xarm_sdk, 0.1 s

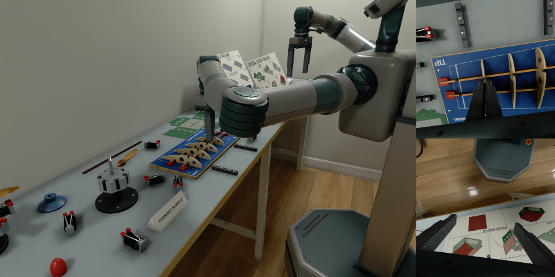R 443 -100 189, 0 0 -100, 0 100 0, 128. L 411 511 35, 0 0 -100, -34 94 0, 3. Base. Camera -282 1116 433, 69 -60 -40, -66 -75 -2
right.set_servo_cartesian([442.6, -99.9, 188.8, -179.9, -0.2, 180.0])
right.set_gripper_position(850)
left.set_servo_cartesian([411.0, 510.7, 34.8, -179.9, 0.2, -159.9])
left.set_gripper_position(23)
base.move(0.0, 0.0, 0.0)

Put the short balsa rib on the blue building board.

right.set_servo_cartesian([442.3, -99.8, 188.9, -179.8, -0.2, 180.0])
left.set_servo_cartesian([410.7, 510.5, 29.5, -179.9, 0.3, -159.9])
left.set_gripper_position(3)
base.move(0.0, -0.1, 0.0)
